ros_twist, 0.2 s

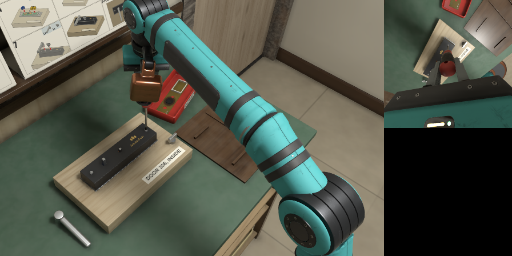R 828 -91 262, 1 0 -100, -62 -78 -1, 31. Base. Camera 250 427 992, 41 -52 -75, -72 -69 8

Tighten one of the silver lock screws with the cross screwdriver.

twist: {linear: {x: 0.005, y: 0.002, z: -0.003}, angular: {x: 0.00, y: 0.03, z: -1.80}}
gripper: {position: 0.022}
cmd_vel: {linear: {x: 0.000, y: 0.000}, angular: {z: 0.00}}
